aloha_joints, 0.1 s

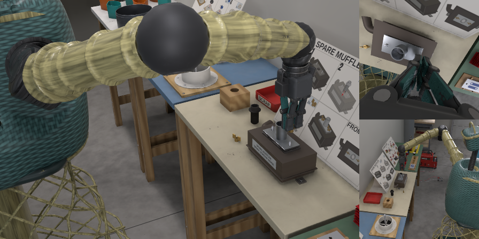R joints 142 59 29 110 -72 -70 -149, 665 -432 165, 0 -1 -100, 6 -100 1, 3. Torso joints 662. Base. Camera 44 -1318 812, 28 82 -50, 93 -37 -7
[2.471, 1.028, 0.503, 1.925, -1.248, -1.220, -2.597, 0.02, 0.662, 0.000, 0.000, 0.000]

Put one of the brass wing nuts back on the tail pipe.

[2.413, 1.030, 0.533, 1.924, -1.269, -1.189, -2.841, 0.00, 0.662, 0.000, 0.000, 0.000]
